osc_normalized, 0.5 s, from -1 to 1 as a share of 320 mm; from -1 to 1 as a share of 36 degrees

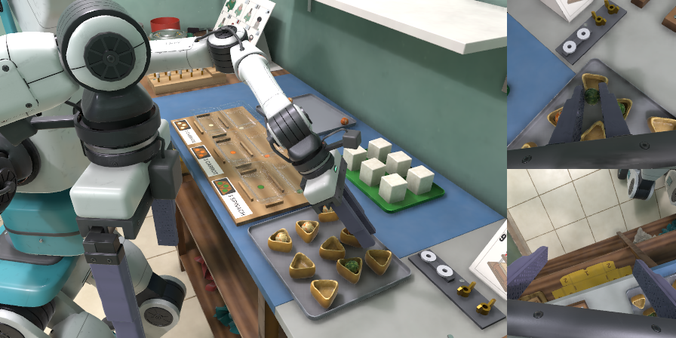R 342 -376 261, 0 0 -100, 0 100 0, 128. L 641 -78 78, 59 -11 -80, -18 -98 0, 23. Base. Camera 485 -688 616, -8 83 -55, 100 8 -1

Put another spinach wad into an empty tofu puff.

[0.000, 0.000, 0.000, 0.000, 0.000, 0.000, -1.00, 0.020, -0.012, -0.013, 0.000, 0.000, 0.000, 0.65, 0.000, 0.000, 0.000]
